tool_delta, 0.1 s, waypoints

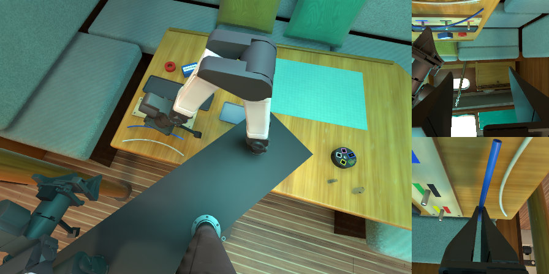R -165 688 296, -54 82 20, -34 0 -94, 5. L -354 569 91, 9 42 90, -100 5 8, 75. Camera 760, 0 93 36, 100 0 0

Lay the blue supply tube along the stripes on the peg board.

R488494482500500500497
